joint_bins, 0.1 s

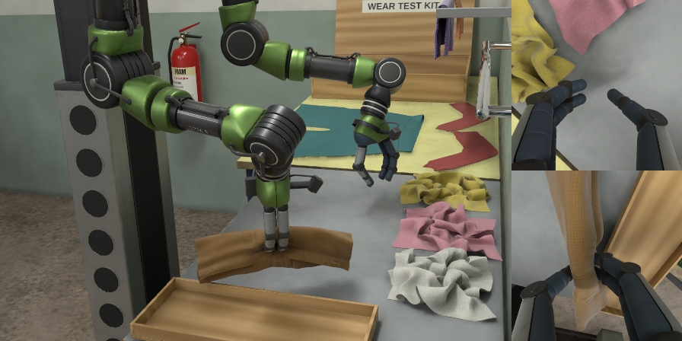R joints 16 -15 100 31 -111 53, 319 -234 904, 0 1 -100, 43 -90 0, 4, tips 0 -27 144, 12 -5 144, -12 -5 144. L joints 8 -1 82 27 -104 41, 432 217 877, 14 0 -99, -65 -76 -9, 29, tips 0 24 146, 12 -22 146, -12 -22 147. Torso joints 824. Base. Camera 628 -1185 1405, -32 89 -34, 95 32 -5

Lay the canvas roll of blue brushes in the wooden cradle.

138 129 126 127 128 126 0 128 128 128 128 128 128 128 128 128 128 128 128 128 128 128 59 128 128 128 128 128 128 128 128 128 128 128 128 128
